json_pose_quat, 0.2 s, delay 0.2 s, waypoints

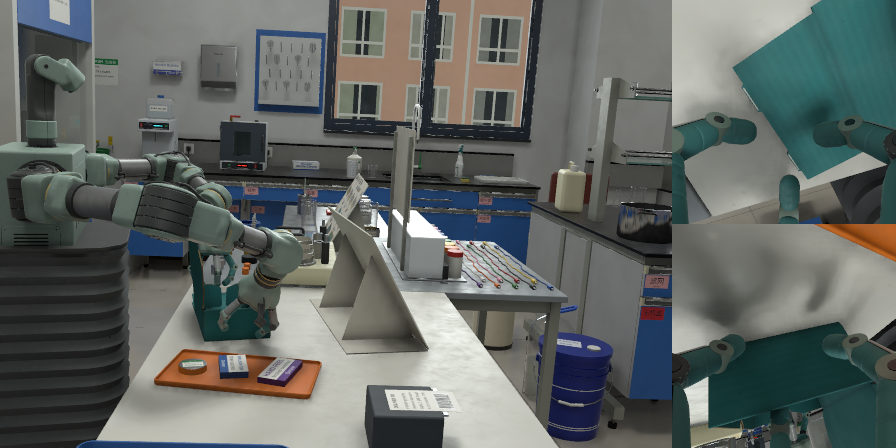R 463 -219 903, -24 55 -80, -78 37 50, 72, tips 0 -45 147, 39 23 146, -38 17 147. L 432 177 875, 1 -12 -99, 5 -99 12, 52, tips 0 34 135, 31 -15 135, -32 -13 134. Base. Camera 278 -1675 1389, 25 95 -17, 97 -25 5
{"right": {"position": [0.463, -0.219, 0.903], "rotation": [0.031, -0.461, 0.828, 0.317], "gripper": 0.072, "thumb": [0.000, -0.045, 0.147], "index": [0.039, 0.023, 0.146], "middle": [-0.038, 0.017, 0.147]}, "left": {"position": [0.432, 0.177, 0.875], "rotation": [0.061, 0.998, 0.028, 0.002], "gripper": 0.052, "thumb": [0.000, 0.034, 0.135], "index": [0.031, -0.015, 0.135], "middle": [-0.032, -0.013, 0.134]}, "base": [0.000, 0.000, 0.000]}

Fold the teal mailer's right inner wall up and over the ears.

{"right": {"position": [0.462, -0.219, 0.888], "rotation": [0.017, -0.465, 0.830, 0.307], "gripper": 0.073, "thumb": [0.000, -0.044, 0.146], "index": [0.039, 0.023, 0.147], "middle": [-0.039, 0.022, 0.147]}, "left": {"position": [0.434, 0.159, 0.899], "rotation": [0.063, 0.998, 0.029, 0.002], "index": [0.029, -0.017, 0.135], "middle": [-0.031, -0.015, 0.135]}, "base": [0.000, 0.000, -0.001]}
